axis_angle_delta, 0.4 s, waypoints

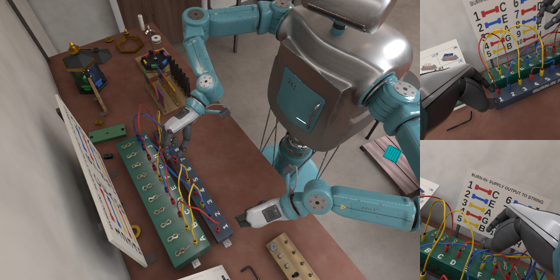R 635 1 225, 45 40 -79, 88 -5 47, 10, tips 15 29 124, 15 64 125, 6 44 74. L 541 232 129, 17 -42 -89, -98 -5 -17, 9, tips 15 -30 124, 16 -64 125, 6 -43 74. Base. Camera 745 401 890, -28 -48 -83, -85 52 -2

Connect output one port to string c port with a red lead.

right position: -9.1 -1.9 0.3; rotation: -0.74 0.58 -0.33 14.0; gripper: 1.1; thumb: 0.0 -0.1 0.0; index: -0.1 0.0 0.0; middle: 0.0 0.0 0.0
left position: -1.9 -1.0 1.3; rotation: 0.99 -0.14 0.09 5.6; gripper: 0.8; thumb: 0.0 -0.1 0.0; index: 0.0 0.0 0.0; middle: 0.0 -0.1 0.1
base: 0.0 0.0 0.0
